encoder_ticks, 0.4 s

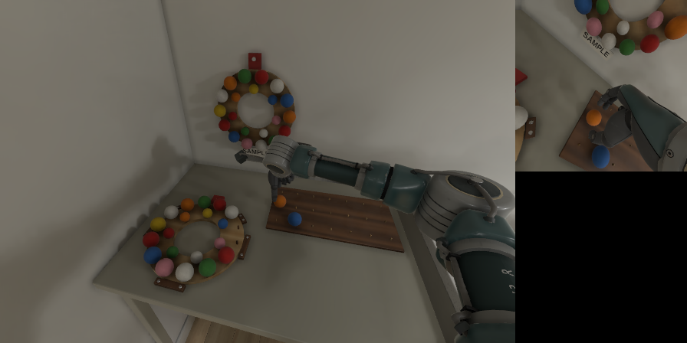R joints 88 37 -91 88 53 -75 74, 668 -141 94, 0 0 -100, 95 -30 0, 52, tips 15 13 124, 23 81 126, 6 80 125, -10 41 66, -22 39 60. Torso joints 668. Base. Head -7 36. Camera 141 -15 555, 81 -10 -58, -13 -99 0
3049,2474,1007,3048,2653,1199,2887,52,15,13,124,23,81,126,6,80,125,-10,41,66,-22,39,60,668,0,0,2048,1963,2452

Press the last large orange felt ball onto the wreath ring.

3029,2488,1009,3009,2647,1255,2835,52,15,13,124,23,81,126,6,80,125,-10,41,65,-21,39,59,668,0,0,2048,1964,2452
